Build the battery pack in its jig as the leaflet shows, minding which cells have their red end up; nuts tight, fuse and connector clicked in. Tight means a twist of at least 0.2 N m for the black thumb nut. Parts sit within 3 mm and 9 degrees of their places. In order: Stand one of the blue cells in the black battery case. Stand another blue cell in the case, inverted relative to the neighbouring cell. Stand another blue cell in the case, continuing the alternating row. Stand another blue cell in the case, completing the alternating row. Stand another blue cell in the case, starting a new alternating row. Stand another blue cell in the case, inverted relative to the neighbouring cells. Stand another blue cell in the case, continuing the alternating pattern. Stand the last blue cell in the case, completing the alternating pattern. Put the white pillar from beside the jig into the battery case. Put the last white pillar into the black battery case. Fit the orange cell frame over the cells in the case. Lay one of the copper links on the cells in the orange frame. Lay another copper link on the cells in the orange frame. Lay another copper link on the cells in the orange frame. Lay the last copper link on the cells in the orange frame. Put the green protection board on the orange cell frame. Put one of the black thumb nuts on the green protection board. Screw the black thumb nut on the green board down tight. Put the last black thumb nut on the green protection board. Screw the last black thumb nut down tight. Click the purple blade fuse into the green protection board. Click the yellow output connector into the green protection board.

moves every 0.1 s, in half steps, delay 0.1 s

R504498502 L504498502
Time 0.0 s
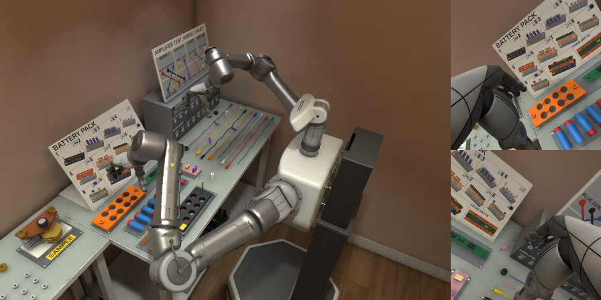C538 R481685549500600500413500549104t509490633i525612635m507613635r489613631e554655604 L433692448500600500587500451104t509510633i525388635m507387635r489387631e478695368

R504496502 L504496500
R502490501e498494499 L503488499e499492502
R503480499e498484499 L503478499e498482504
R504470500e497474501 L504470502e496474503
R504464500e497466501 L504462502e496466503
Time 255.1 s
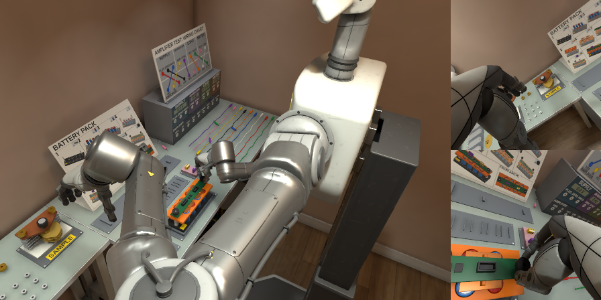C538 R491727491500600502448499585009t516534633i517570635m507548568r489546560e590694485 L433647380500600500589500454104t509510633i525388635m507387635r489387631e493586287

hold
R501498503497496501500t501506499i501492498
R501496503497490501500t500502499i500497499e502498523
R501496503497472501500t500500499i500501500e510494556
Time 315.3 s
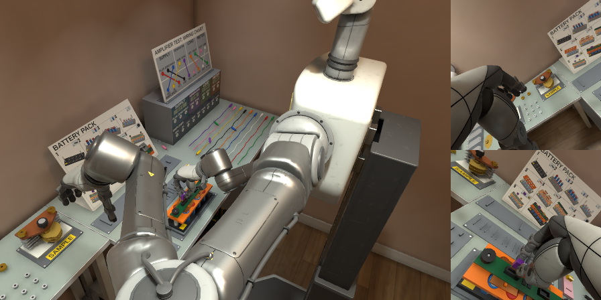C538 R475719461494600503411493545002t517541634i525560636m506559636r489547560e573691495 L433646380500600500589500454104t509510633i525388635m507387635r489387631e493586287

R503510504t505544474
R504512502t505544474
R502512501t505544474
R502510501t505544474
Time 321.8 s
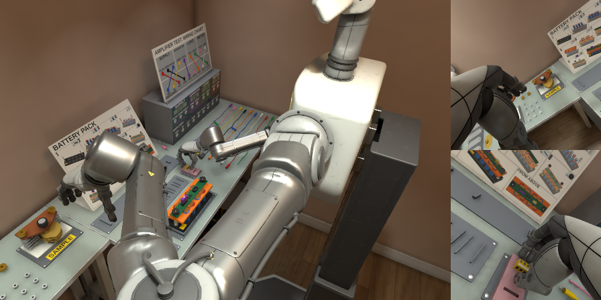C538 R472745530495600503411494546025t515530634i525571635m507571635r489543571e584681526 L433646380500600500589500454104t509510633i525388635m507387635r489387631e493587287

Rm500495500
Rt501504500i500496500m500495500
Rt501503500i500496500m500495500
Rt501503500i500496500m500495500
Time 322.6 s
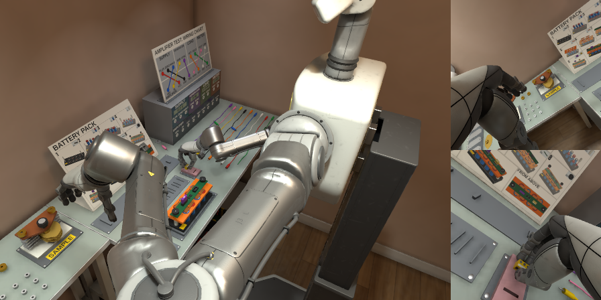C538 R472745530495600503411494546010t516536634i526563635m507563635r489543571e584681526 L433646380500600500589500454104t509510633i525388635m507387635r489387631e493587287

Rt507546473i496478489m498477487
Rt506544474r500500497
R504488502t506543474i497477489r500500497
R504472502t506543475r500500497
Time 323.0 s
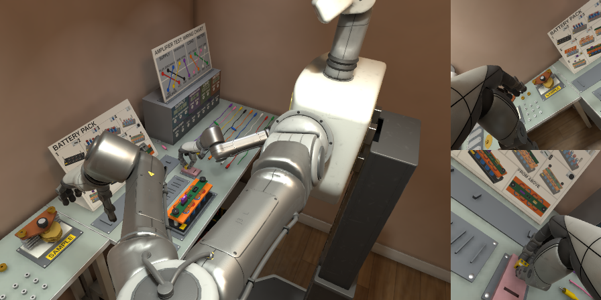C538 R472745530495600503411494545006t517540633i522563635m506562635r489543568e584681526 L433646380500600500589500454104t509510633i525388635m507387635r489387631e493587287

R505446489t505543475r500500497e504490515
R511424468t505543475i495478490m498477487r500501497e506490516
R517418442t505543475r500501497e505498503
R521430419t505543475i493480491m498476486r500501497e503510484
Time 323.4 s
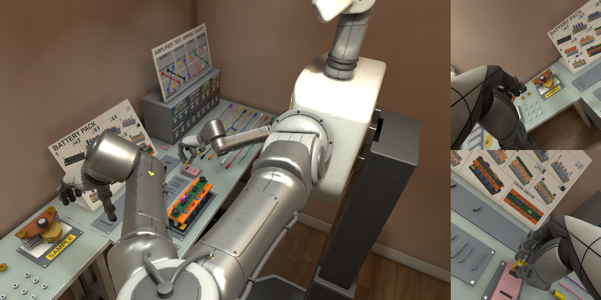C538 R473732526495600503411494546006t517539634i530560634m508562635r489544563e585679529 L433646380500600500589500454104t509510633i525388635m507387635r489387631e493587287

R525446403t506543474i490482491m497476486r500501498e500520469
R527462395t505539477m499474484e496524458
R528470391t504538478i492480490r500502499e495526451
R528474391t504537478i493478489e493526446
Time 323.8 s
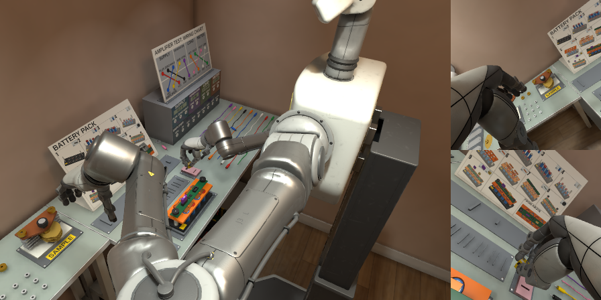C538 R478722505494600504411493546001t518544632i529561635m505562636r489545561e586683523 L433646380500600500589500454104t509510633i525388635m507387635r489387631e493587287

R530482392t504537478i491481490e493528441
R529490394t504537478m500473483e492526438
R521500415t503535480i498484493m500469481e494520448
R513510451t503535479m500468480e498510468
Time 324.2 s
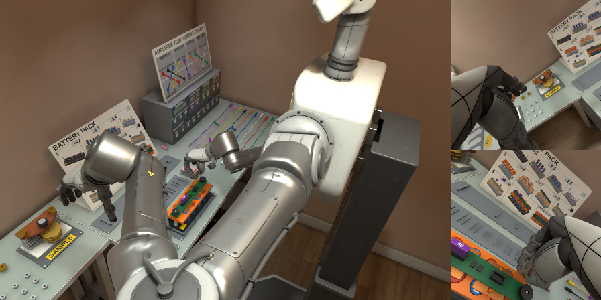C538 R483719483494600504411493546000t518547631i522555632m505564636r489547560e585688511 L433646380500600500589500454104t509510633i525388635m507387635r489387631e493587287

R508512479t503535480i500485493e500504487
Rt501529485i503491496m500471482r500500499
Rt499523490i504494498m500474485
Rt499523489m500473484
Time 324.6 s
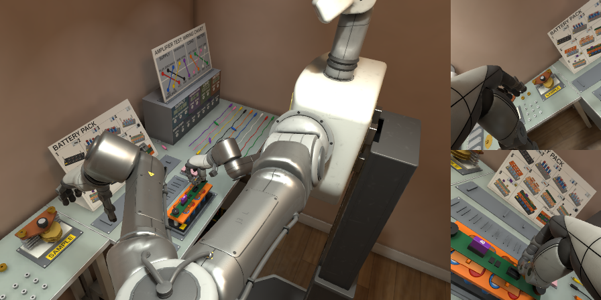C538 R484721478495600504411494546000t518547631i522553632m505564637r489547560e586690507 L433646380500600500589500454104t509510633i525388635m507387635r489387631e493586287

Rt498522490i499492496m499474485
R502492501t498524488m499474484r500500501
R502482501t498525488i498491495
R498480521502494501500t499527487i498490495m498473484
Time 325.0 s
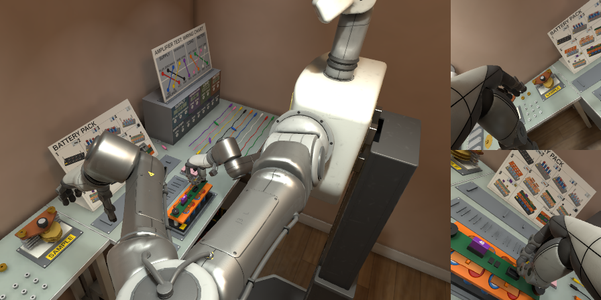C538 R484720478495600503411494546000t518545632i524554633m507564637r489547560e585690507 L433646380500600500589500454104t509510633i525388635m507387635r489387631e493587287

R489488559505484503500t499528486
R482504587506476505500t499529486i498489494m498472483
R479522599508472506500t499531484i499487494m498470481e517458593
R479534599508472506500t500535481i499487493m498468479e517454588
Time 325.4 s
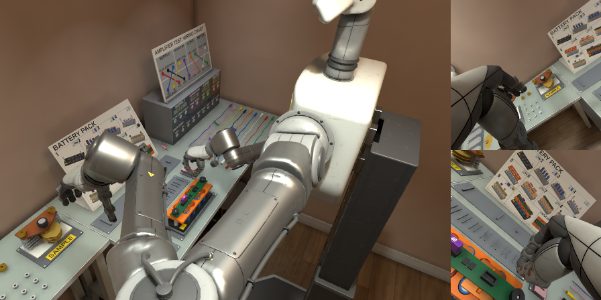C538 R481719491492599507406490534000t518545632i523552632m506564637r489547560e586686517 L433646380500600500589500454104t509510633i525388635m507387635r489387631e493586287

R480540597507472508500t500536480
R480542595507472508500t500536480
R481546593505472507500t500536479i498487493
R483552590505474509500t500537479m497468478
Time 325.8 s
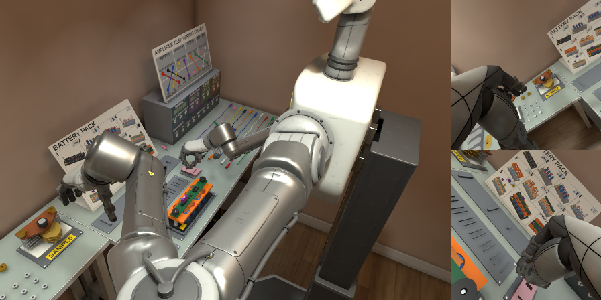C538 R476728511486599510402485513000t518544632i522551631m507564637r489547560e590677533 L433646380500600500589500454104t509510633i525388635m507387635r489387631e493587287

R485562582505474509500t500537480m497468479
R490558562503478508500t500536479i497490494
R497540534502486505500t500537479
R501522512503492504500t500537479
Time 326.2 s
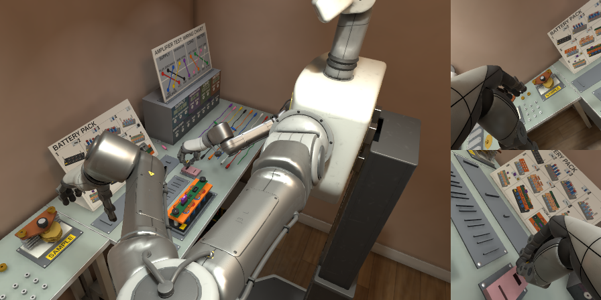C538 R472739527480597510402480496000t518544633i522551631m507563637r489547560e590671540 L433646380500600500589500454104t509510633i525388635m507387635r489387631e493587287

Rt500537480i500488494m497468478
R503502499t498531485i501491496m498470481r500500499
Rt496524489i501495498m498473483
Rt496525489m498474484
